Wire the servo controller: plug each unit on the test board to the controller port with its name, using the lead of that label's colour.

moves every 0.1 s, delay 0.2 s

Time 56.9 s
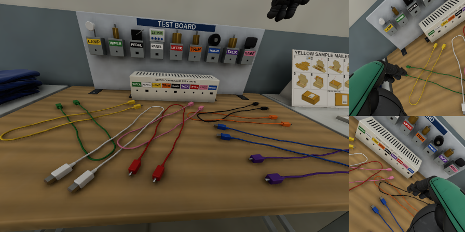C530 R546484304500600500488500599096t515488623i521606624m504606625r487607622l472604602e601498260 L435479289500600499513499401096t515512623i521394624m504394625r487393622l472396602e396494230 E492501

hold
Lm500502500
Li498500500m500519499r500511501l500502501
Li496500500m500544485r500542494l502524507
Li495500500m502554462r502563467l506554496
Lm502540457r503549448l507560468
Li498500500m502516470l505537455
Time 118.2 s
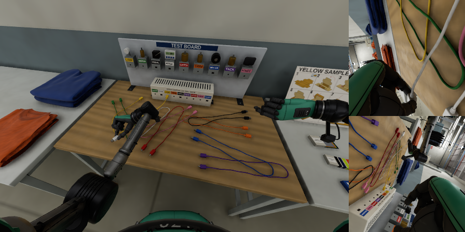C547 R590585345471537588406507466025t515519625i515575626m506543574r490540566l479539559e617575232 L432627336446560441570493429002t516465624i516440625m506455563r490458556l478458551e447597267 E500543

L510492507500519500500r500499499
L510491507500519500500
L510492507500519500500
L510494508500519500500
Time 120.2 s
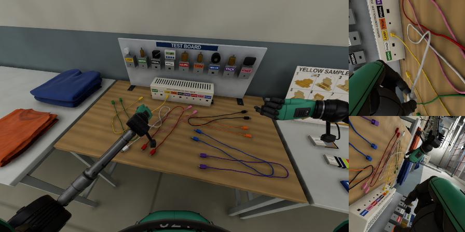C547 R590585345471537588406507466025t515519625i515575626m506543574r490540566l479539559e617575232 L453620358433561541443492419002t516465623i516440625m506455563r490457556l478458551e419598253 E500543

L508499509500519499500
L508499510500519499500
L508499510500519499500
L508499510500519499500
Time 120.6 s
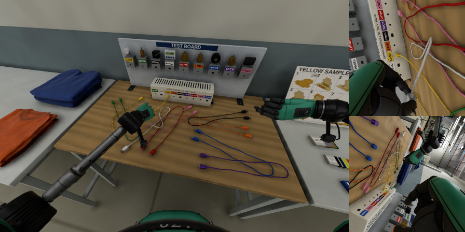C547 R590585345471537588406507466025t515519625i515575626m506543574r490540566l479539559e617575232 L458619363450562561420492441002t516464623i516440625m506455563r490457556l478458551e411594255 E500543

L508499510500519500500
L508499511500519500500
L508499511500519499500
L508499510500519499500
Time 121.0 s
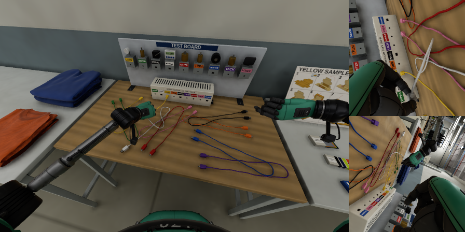C547 R590585345471537588406507466025t515519625i515575626m506543574r490540566l479539559e617575232 L462619368469562572406493466002t516464623i516440625m506455563r490457556l478458551e404587260 E500543

L508499510500518499500
L506499509499516499500
L505499508499513499500
L504498504500508499500
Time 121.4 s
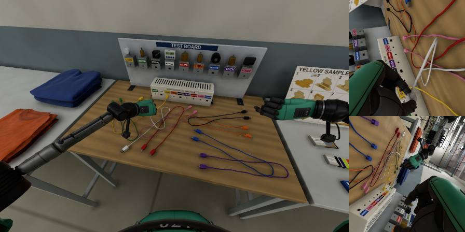C547 R590585345471537588406507466025t515519625i515575626m506543574r490540566l479539559e617575232 L467619373490562578400493493002t516464623i516440625m506455563r490457556l478458551e399577267 E500543

L502499501
hold
Lt502468485i507534482
hold
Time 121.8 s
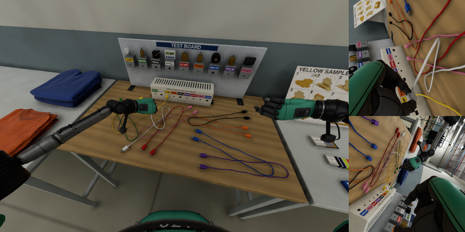C547 R590585345471537588406507466025t515519625i515575626m506543574r490540566l479539559e617575232 L468618375501562579400494505002t516464623i516440625m506455563r490457556l478458551e399573271 E500543

hold
B501502498
B504512488
Lt507468485 B509526474
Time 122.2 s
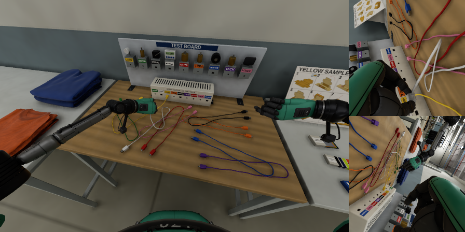C547 R590585345471537588406507466025t515519625i515575626m506543574r490540566l479539559e617575232 L469618375501562578400495505002t513465623i516441625m506455563r490457556l478458551e399574271 E500543

B515540462
B519548455
Lt509468484i506533482 B520550452
B518545455
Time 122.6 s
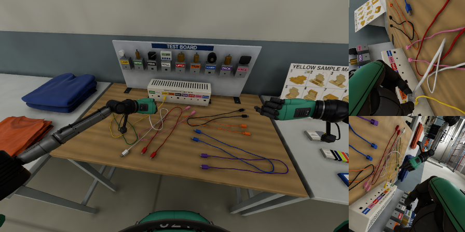C547 R590585345470537588406506466025t515519625i515575626m506543574r490540566l479539559e612575232 L468618375500562579400494505002t511465623i516441625m506455563r490457556l478458551e396574274 E500543

B514536464
B508522478
B503508492
hold
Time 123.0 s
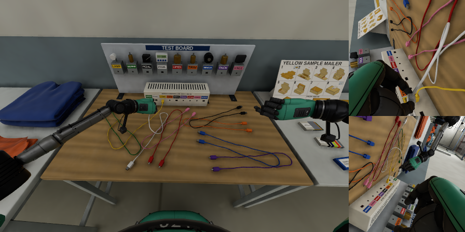C547 R591584345471538588406507466025t515519625i515575626m506543574r490540566l479539559e617575231 L469619375501562578400495505002t512465623i517441625m506455563r490457556l478458551e400573272 E500543

Lt510468485
hold
hold
B500500500
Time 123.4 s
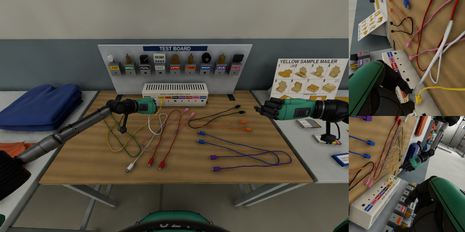C547 R590585345471537588406507466025t515519625i515575626m506543574r490540566l479539559e617575232 L468618375501562578400495505002t512465623i517441625m506455563r490457556l478458551e399574271 E500543

hold
hold
L504502504
L506507512500501500500
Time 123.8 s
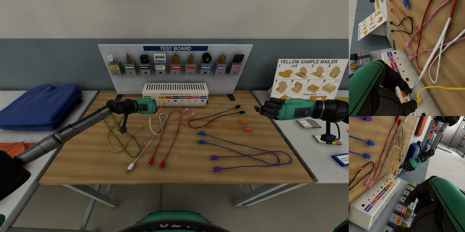C547 R591585345471537588406507466025t515519625i515575626m506543574r490540566l479539559e617575232 L469618375501562578400495505002t517465624i517441625m506455563r490457556l478458551e400574271 E500543

L505511521
L502514528
L500515530
L499514527
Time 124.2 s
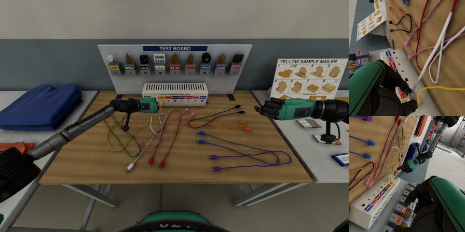C547 R590585345471537588406507466025t515519625i515575626m506543574r490540566l479539559e617575232 L470621380502562578400495506002t517465624i517441625m506455563r490457556l478458551e404575275 E500543

L499513521
L500512515t503467484i506532482
L500508509
L500503504
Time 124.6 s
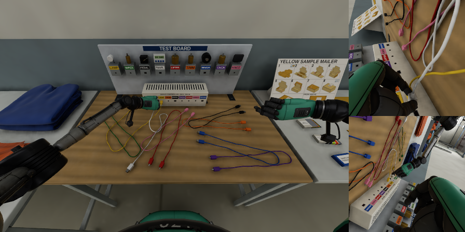C547 R590585345471537588406507466025t515519625i515575626m506543574r490540566l479539559e617575232 L470627390502562578400495506002t517465624i517441625m506455563r490457556l478458551e416577281 E500543

hold
hold
hold
hold
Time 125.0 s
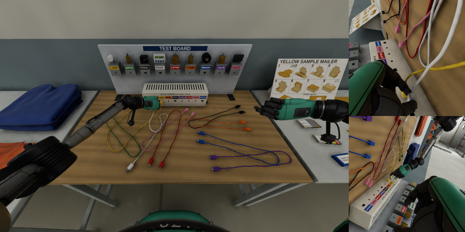C547 R590585345471537588406507466025t515519625i515575626m506543574r490540566l479539559e617575232 L470630394502562578400495506002t517465624i516441625m506455563r490457556l478458551e420577283 E500543

L498500501500498501500
L496499502501496502500
L496498502502495502500
L496498503502495502500
L497498504
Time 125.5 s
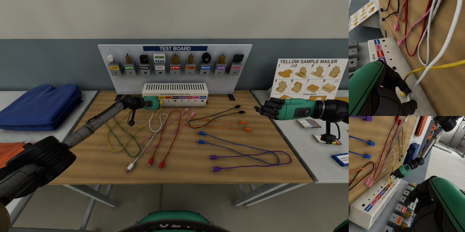C547 R590585345471537588406507466025t515519625i515575626m506543574r490540566l479539559e617575232 L469630394498562579400493503002t517465624i516441625m506455563r490457556l478458551e419577283 E500543

L499499505
L500500505
L500501505500500501500
L499499505
